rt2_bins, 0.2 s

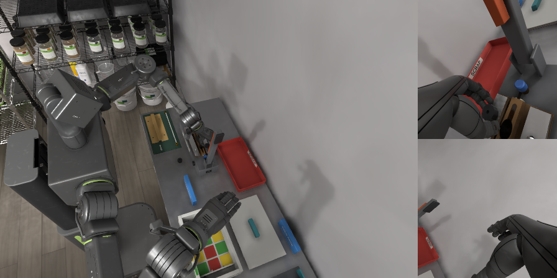R 380 -370 1343, 44 23 -87, 76 41 50, 81, tips 13 -10 103, 18 89 104, 3 90 105, -11 90 102, -24 88 86. L 548 90 933, -1 1 -100, -86 50 2, 26, tips 11 -22 104, 20 -61 105, 4 -60 105, -8 -35 50, -19 -35 45. Base. Camera 233 -575 1978, 26 54 -80, 93 -35 7

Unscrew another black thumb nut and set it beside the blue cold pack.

0 128 128 128 128 128 128 0 128 128 128 128 128 128 128 128 128 128 128 128 128 128 128 129 128 129 128 127 74 152 129 130 128 128 128 128 128 128 128 128 128 130 128 128 130 128 128 128
